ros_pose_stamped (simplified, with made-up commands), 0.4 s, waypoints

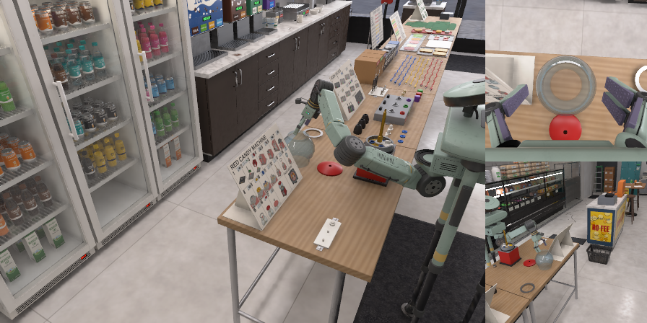R 822 -96 192, 41 2 -91, 4 -100 0, 120. Base. Camera 259 1406 998, 43 -73 -53, -87 -50 -3
pose: {position: {x: 0.8220, y: -0.0961, z: 0.1923}, orientation: {x: -0.978, y: -0.020, z: -0.210, w: 0.004}}
gripper: {position: 0.1200}
base: {forward: 0.0000, left: 0.0000, turn_left: 0.000}

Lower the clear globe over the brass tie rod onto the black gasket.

pose: {position: {x: 0.8234, y: -0.0949, z: 0.1531}, orientation: {x: -0.977, y: -0.022, z: -0.211, w: 0.003}}
base: {forward: 0.0001, left: 0.0000, turn_left: 0.000}
